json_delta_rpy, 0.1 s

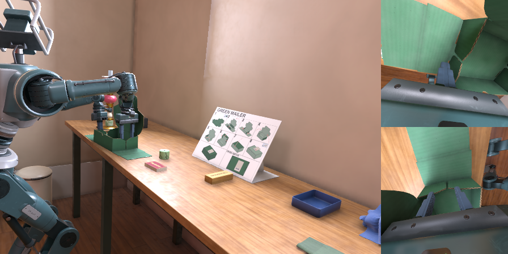R 503 -91 859, 3 0 -100, -100 2 -3, 49. L 482 165 826, -1 -20 -98, 3 -98 20, 0. Base. Camera -311 -1382 1226, 69 70 -19, 72 -69 8

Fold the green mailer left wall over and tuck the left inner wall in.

{"right": {"grip": 0.44}, "left": {"position": {"x": 0.2, "y": 1.2, "z": 0.1}}}
